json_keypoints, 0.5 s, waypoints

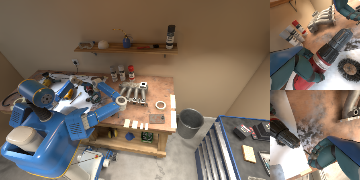R 451 -72 93, -48 66 -58, 22 -55 -81, 23, tips 16 27 124, 21 65 125, 4 65 125. L 618 54 49, -4 -3 -100, -60 80 0, 56, tips 15 -12 125, 21 -82 125, 4 -84 125. Base. Camera -309 -722 1064, 69 18 -70, 19 -98 -7
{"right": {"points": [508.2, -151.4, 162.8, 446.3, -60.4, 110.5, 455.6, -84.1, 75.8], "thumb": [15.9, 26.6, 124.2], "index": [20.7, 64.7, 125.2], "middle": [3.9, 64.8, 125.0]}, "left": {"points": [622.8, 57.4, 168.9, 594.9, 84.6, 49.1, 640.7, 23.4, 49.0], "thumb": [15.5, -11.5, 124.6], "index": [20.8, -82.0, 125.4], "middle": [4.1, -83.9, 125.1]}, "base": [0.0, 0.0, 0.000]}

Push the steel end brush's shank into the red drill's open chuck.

{"right": {"points": [506.2, -151.8, 164.8, 445.9, -64.8, 106.5, 452.0, -80.4, 83.8], "thumb": [18.2, 44.7, 119.1], "index": [20.1, 52.7, 121.4], "middle": [4.2, 59.7, 122.9]}, "left": {"points": [621.4, 56.9, 172.1, 597.9, 78.3, 52.4, 634.9, 28.9, 52.2], "thumb": [15.6, -30.6, 121.8], "index": [20.4, -69.2, 123.5], "middle": [4.5, -78.0, 124.3]}, "base": [0.0, -0.2, 0.000]}
